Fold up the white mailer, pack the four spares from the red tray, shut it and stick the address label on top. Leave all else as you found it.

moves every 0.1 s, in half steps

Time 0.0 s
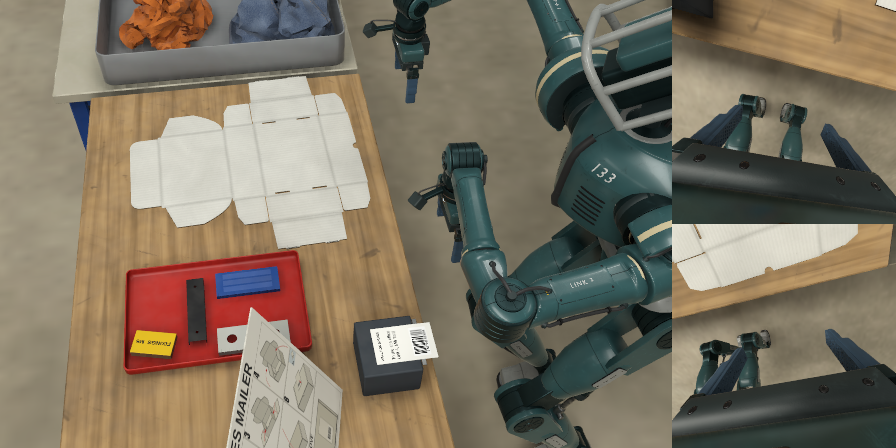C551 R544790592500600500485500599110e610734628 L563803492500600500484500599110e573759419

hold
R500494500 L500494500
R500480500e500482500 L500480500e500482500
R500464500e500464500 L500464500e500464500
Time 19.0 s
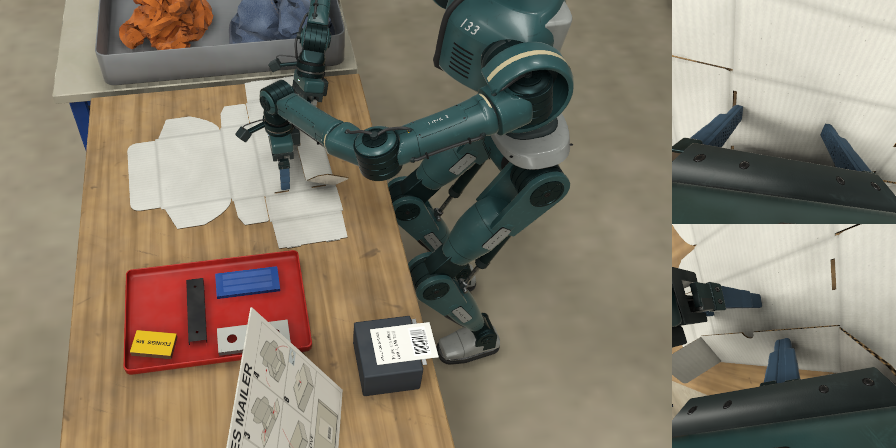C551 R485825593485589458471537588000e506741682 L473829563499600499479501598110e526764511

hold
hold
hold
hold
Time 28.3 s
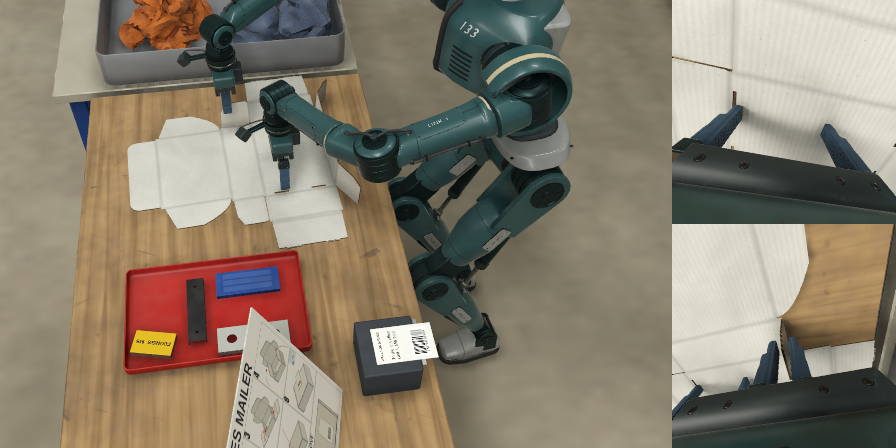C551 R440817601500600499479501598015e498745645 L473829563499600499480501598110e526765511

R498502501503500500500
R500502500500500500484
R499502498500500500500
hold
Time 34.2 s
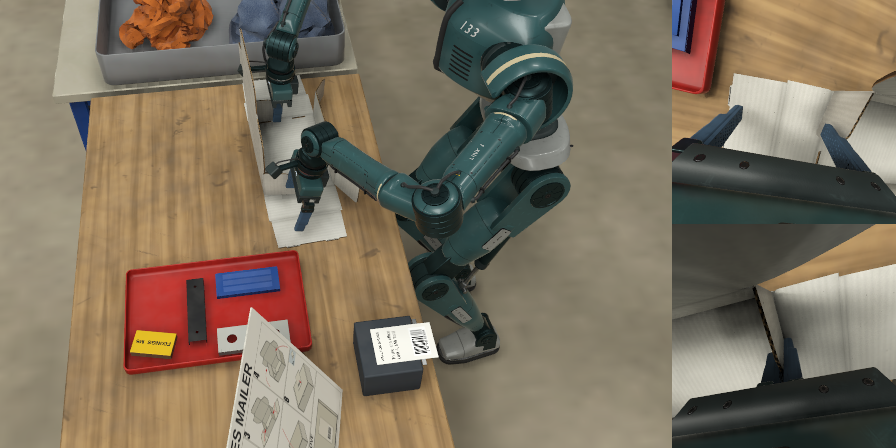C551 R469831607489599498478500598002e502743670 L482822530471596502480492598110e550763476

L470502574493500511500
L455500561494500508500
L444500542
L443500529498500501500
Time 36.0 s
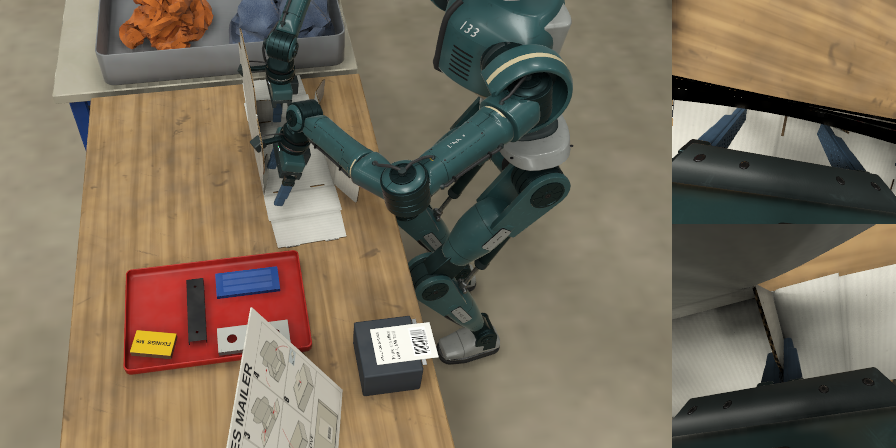C551 R469831607489599498478500598002e502743670 L472822543468595499480495598095e538764488

L563472450505500475460
L562458446505500472460
L571450467504498471460
L586450497501500470460
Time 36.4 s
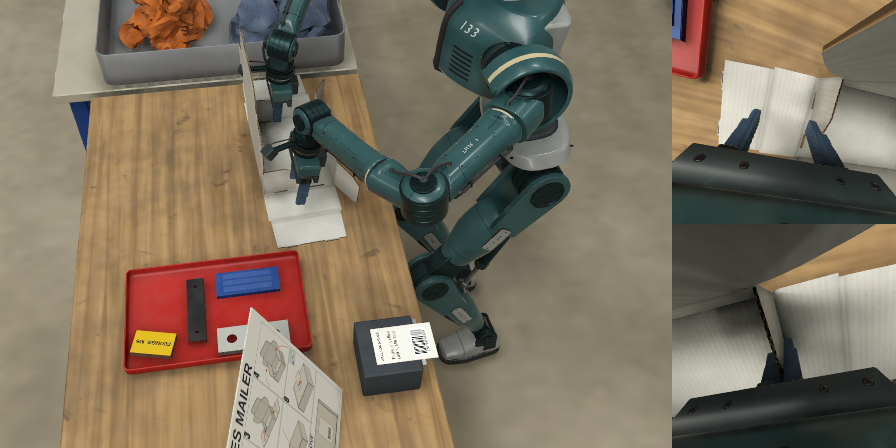C551 R469831607489599498478500598002e502743670 L486814534485599502478495597059e546759479

L596458522500500474460
L599470540499500480460
L593486555497500487460e494490502
L589500564e483496517
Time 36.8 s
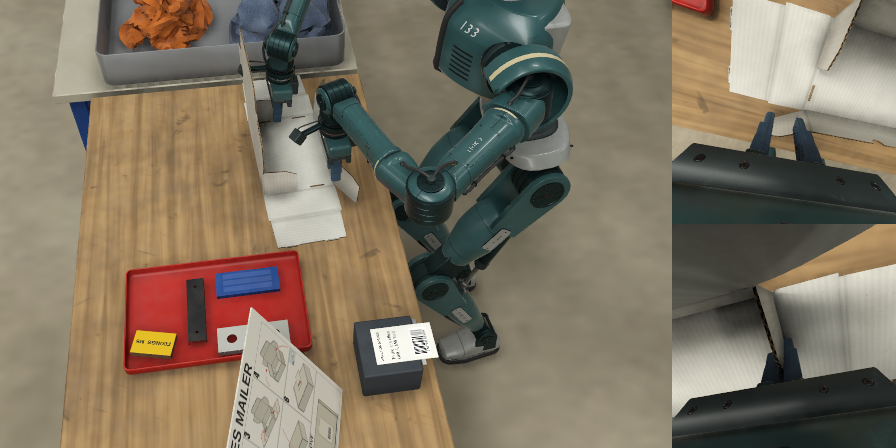C551 R469831607489599498478500598002e502743670 L507807542499600501478498598023e547756477

L583524566497500497500e480508519
L574546558e483526520
L545574535
L512590505
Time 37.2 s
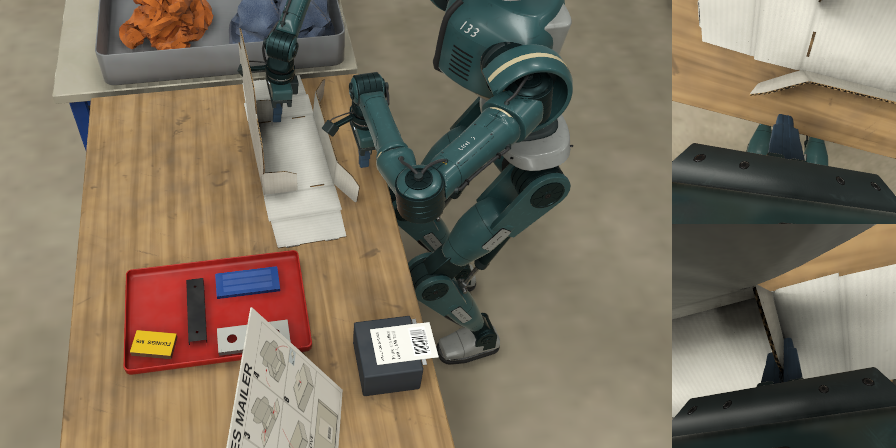C551 R469831607489599498478500598002e502743670 L522816553500600500478500598000e543761481

L483576467
L460544440
L437518433
L418506446
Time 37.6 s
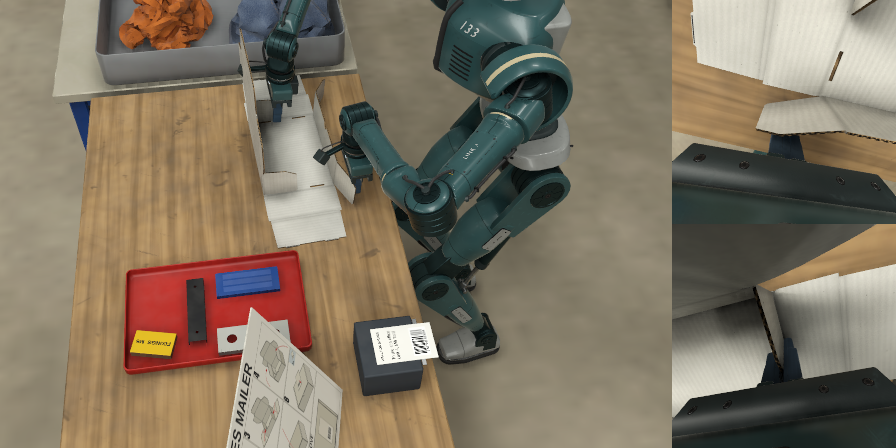C551 R469831607489599498478500598002e502743670 L515827543500600500478500597000e549764477

L406502474
L403502505
L411500537
L427500563500500500500
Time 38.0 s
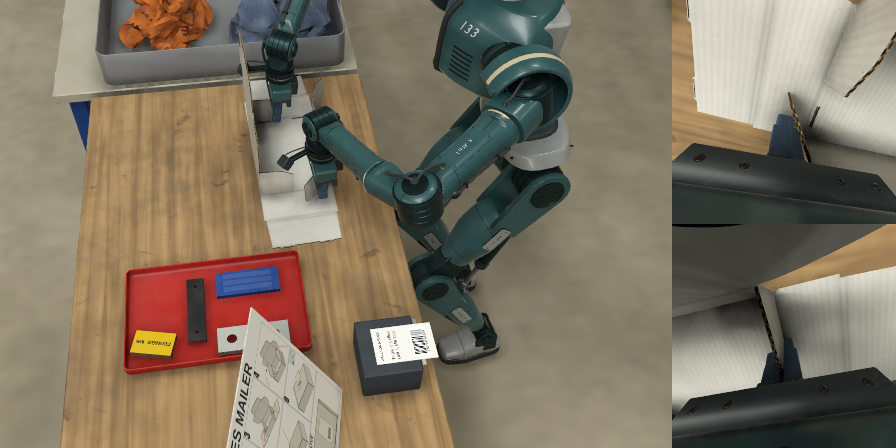C551 R468831607489599498479500598002e502743670 L496827543500600501478499598000e541764484

L457502583501500494500
L487504591503500487500
L520504587504500486500
L543504571501500489500
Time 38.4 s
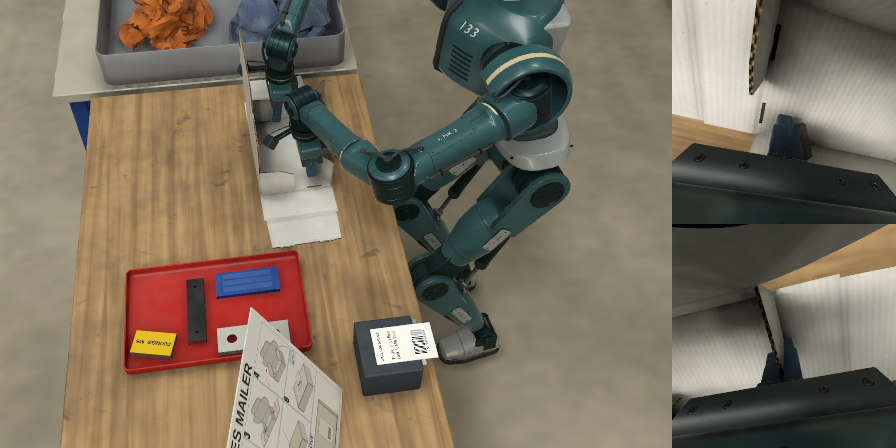C551 R468831607489599498479500598002e502743670 L492827560508600502478500598000e531766499

L533502540501500494500
L509502511502500499500
L480502475506500508500
L461500449508498516500
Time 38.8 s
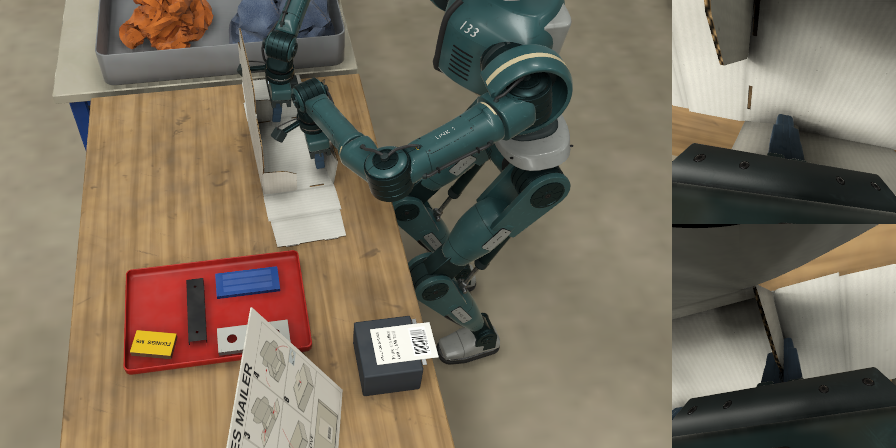C551 R468831607489599498478500598002e502743670 L495827564508600504478498598000e531767499

L466496427514498517500
L480494413520500515500
L494494399522500511500
L504496395521500506500
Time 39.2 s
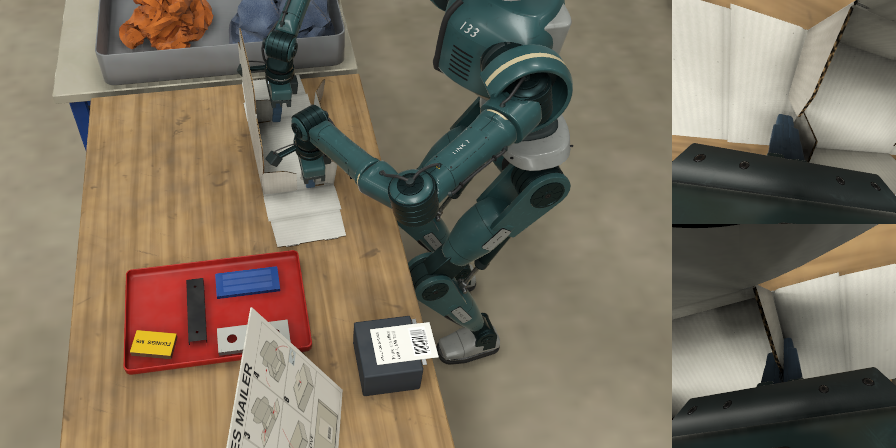C551 R468831607489599498478499598002e502743670 L491826546496599516478483596000e543766483

L511498395517500504500
L518502397513500503500
L528502399
L535504401
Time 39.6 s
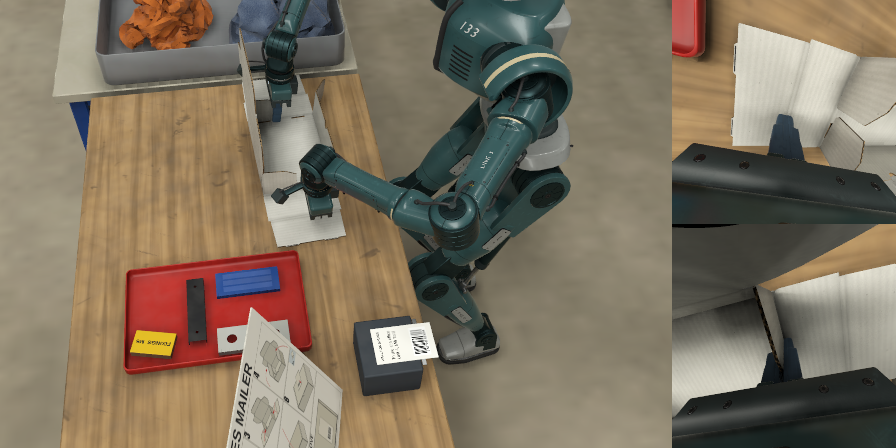C551 R468831607489599498478499598002e502743670 L495825524494596526479474594000e560765469

L538504401497500497500
L535506408496500498500
L522504442
L509502480499500498500
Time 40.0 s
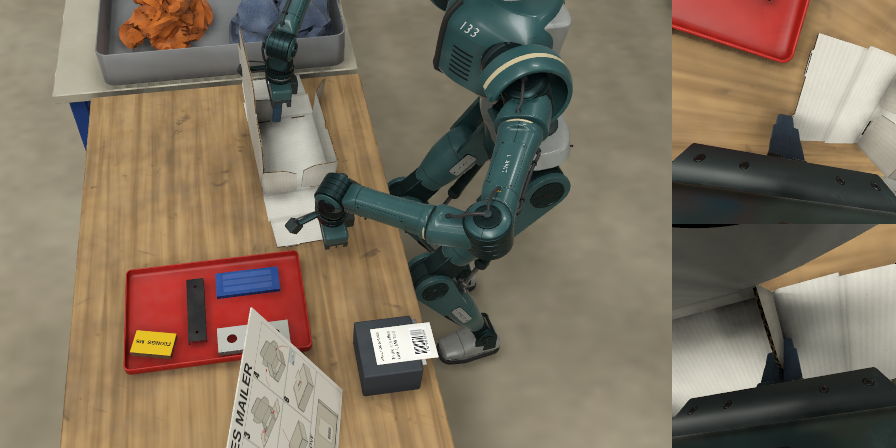C551 R468831607489599498478499598002e502743670 L502826506494597524479475595000e573763463

hold
hold
L497502500
hold
R503518503495500494500 L496502501
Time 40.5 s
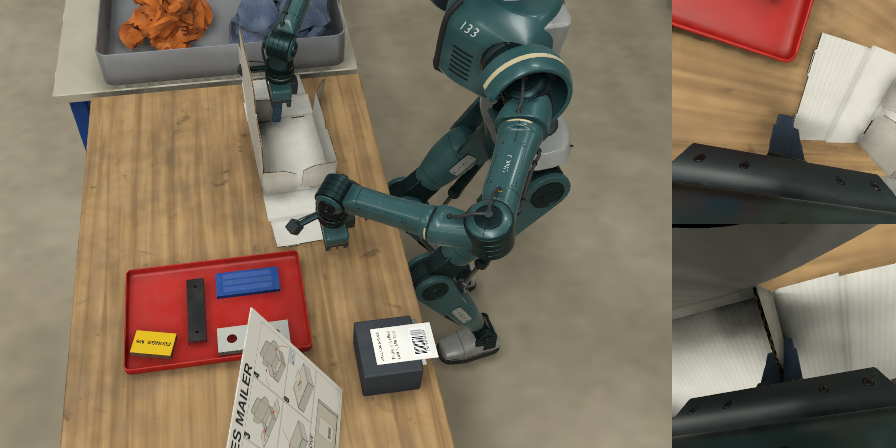C551 R468831607489599498478499598002e502743670 L502826506494597524479475595000e573763463

R503512503488500492500 L493502504
R503506503480500491500 L489502506503500500500
R503500503477500491500e514512538 L491500508
R503496503481502493500 L490496519
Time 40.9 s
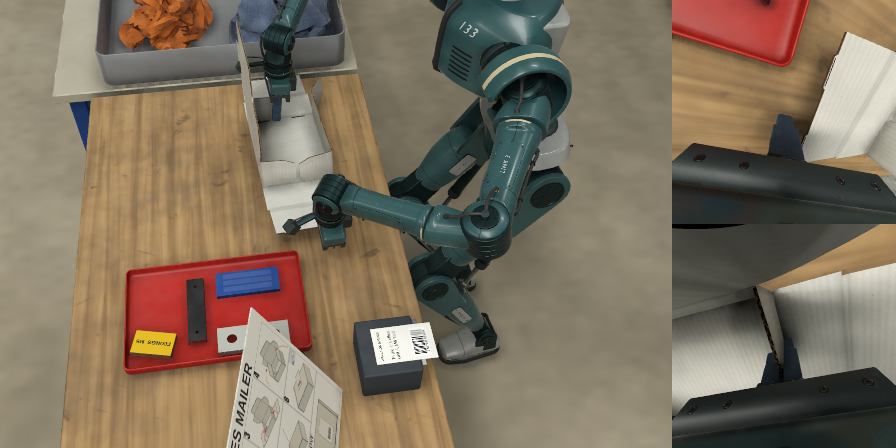C551 R468831608493599486478512597002e504745676 L501826507494597525479474594000e572763464

L488488539e474494509
R502502499 L490472542
R502506499500500500500 L493456526
R502506496503498500500 L496448517
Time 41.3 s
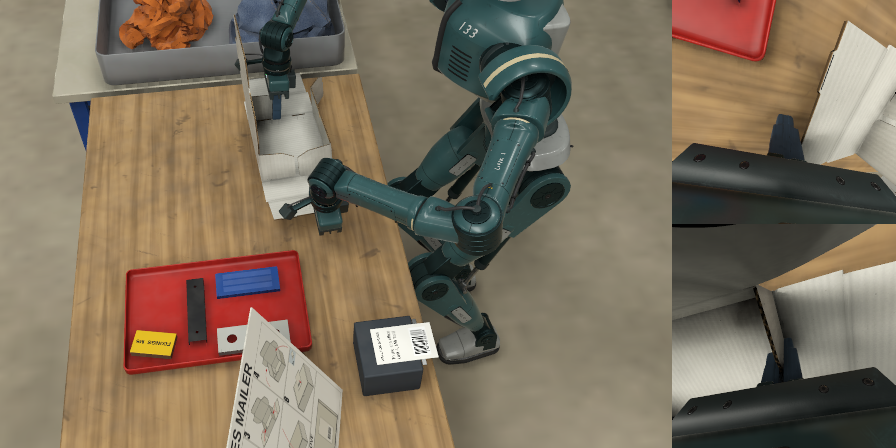C551 R468831608495599484480514597002e504745678 L499820514494597525479474594000e568761465

R501508494504498502500 L496454517
R502510496507498502500 L489460522
R502512496510498502500 L483464527
R502514496511498501500 L477466532
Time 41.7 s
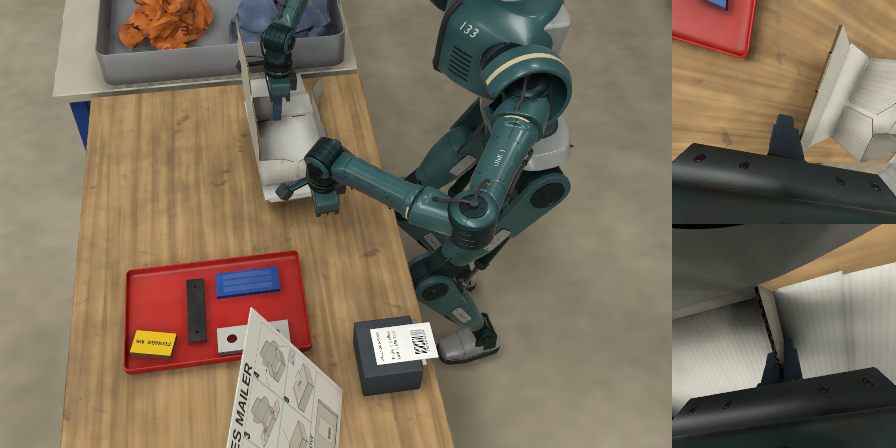C551 R469831608492599489480509597002e503744675 L497811518494597525479474594000e564759466

R502516499510498500500 L474472535
R502518499510498497500 L472478539
R502520499510498497500 L472482541
R503522500509498498500 L474482547
